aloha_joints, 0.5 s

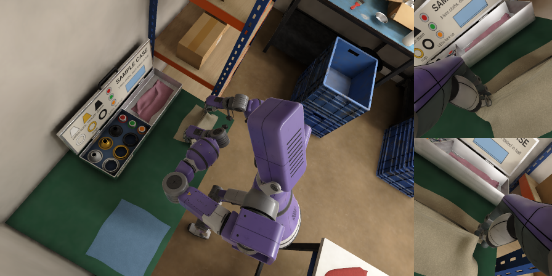R joints 0 45 21 132 37 -69 22, 389 -348 57, 7 0 -100, 100 -7 7, 0, tips 14 52 121, 23 54 127, 5 38 120, -13 47 121. L joints 91 -5 -97 102 -154 100 -79, 396 -165 53, 7 0 -100, -100 5 -7, 0, tips 18 -41 124, 22 -54 127, 5 -49 124, -13 -47 121. Torso joints 442. Base. Camera 366 356 1175, -4 -45 -89, -87 -42 25
[1.591, -0.083, -1.690, 1.779, -2.689, 1.749, -1.377, 0.00, 0.018, -0.041, 0.124, 0.022, -0.054, 0.127, 0.005, -0.049, 0.124, -0.013, -0.047, 0.121, -0.006, 0.792, 0.361, 2.308, 0.652, -1.205, 0.393, 0.00, 0.014, 0.052, 0.121, 0.023, 0.054, 0.127, 0.005, 0.038, 0.120, -0.013, 0.047, 0.121, 0.442, 0.000, 0.000, 0.000]

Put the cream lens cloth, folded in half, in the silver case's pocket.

[1.600, -0.083, -1.682, 1.785, -2.680, 1.758, -1.380, 0.00, 0.021, -0.084, 0.097, 0.018, -0.024, 0.111, 0.005, -0.038, 0.118, -0.013, -0.047, 0.121, -0.001, 0.800, 0.369, 2.312, 0.662, -1.215, 0.395, 0.00, 0.021, 0.083, 0.100, 0.018, 0.024, 0.111, 0.005, 0.035, 0.118, -0.013, 0.047, 0.121, 0.442, 0.000, 0.000, 0.000]
